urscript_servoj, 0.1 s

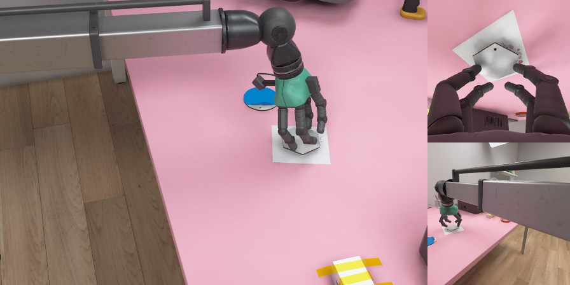R joints -37 203 203 -13 -72 -52, 848 536 35, 37 1 -93, -1 100 0, 55, tips 18 -38 147, 18 33 147, -18 18 143, -18 -18 143. Torso joints 693. Camera 1175 -428 976, -36 62 -70, 86 50 1
servoj([-0.6479, 0.203, 0.203, -0.2329, -1.2649, -0.9004])
rq_move(143)
set_thumb([0.018, -0.038, 0.147])
set_index([0.018, 0.033, 0.147])
set_middle([-0.018, 0.018, 0.143])
set_ring([-0.018, -0.018, 0.143])
set_torso([0.693])

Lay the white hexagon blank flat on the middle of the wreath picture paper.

rq_move(173)
set_thumb([0.018, -0.028, 0.145])
set_index([0.018, 0.019, 0.144])
set_torso([0.681])
